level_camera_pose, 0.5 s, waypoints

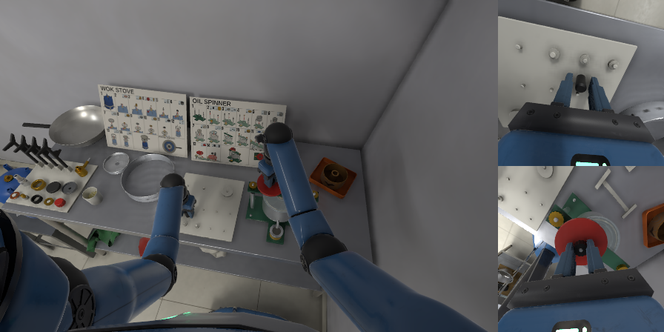R 78 713 453, 0 100 0, 76 0 65, 24. L -252 918 426, 0 100 0, -98 0 18, 32. Base. Camera 951, 0 81 58, 100 0 0
R520678363500600500576500565024 L437729356500600500402500518032 B500500500

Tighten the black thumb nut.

R520678363500600500579500561034
